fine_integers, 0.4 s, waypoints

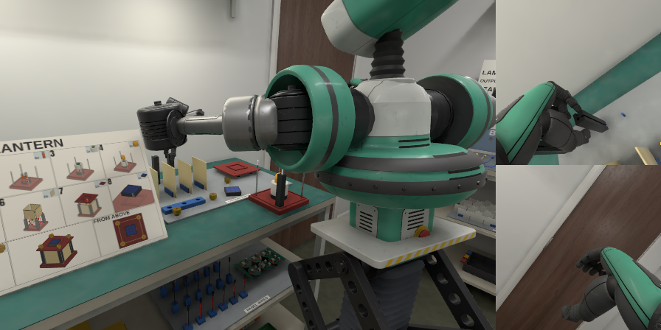R 567 -381 332, 64 -1 -77, 77 0 64, 71, tips 15 4 125, 21 90 125, 4 90 125, -12 90 122, -27 91 109. L 686 344 109, 1 0 -100, -96 -27 -1, 19, tips 15 -23 124, 15 -71 125, 6 -44 75, -10 -40 66, -22 -39 60. Base. Camera -380 513 416, 86 -41 -30, -42 -91 4
56725,-38136,33153,18197,18091,6555,7149,1497,364,12460,2094,8992,12547,396,9035,12516,-1242,9042,12203,-2739,9112,10853,68551,34354,10934,-24979,18970,-61,1937,1493,-2306,12414,1547,-7104,12548,613,-4381,7453,-990,-4025,6590,-2172,-3910,5988,0,0,0

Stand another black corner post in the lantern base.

56713,-38149,33145,18197,18092,6557,7152,1546,461,12425,2093,9010,12546,399,9052,12518,-1238,8975,12197,-2765,9285,10834,68545,34350,10981,-25035,18967,-172,1041,1493,-2806,12414,1482,-6293,12558,575,-4394,7387,-999,-4020,6549,-2153,-3912,5999,25,5,0
